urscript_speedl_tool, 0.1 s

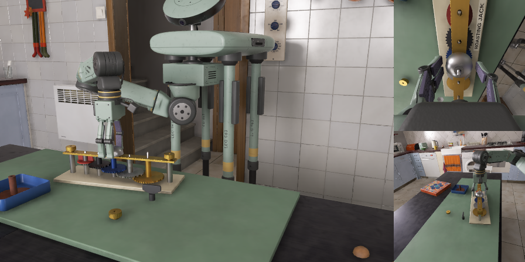R -248 284 953, 0 100 0, 24 0 97, 71. Base. Camera 395, 0 24 97, 100 0 0

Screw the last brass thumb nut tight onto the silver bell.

speedl(in_tool([0.000, 0.000, -0.065, 0.01, 0.01, -0.14]), a=5)
rq_move(104)
set_base([0.000, 0.000, 0.00])
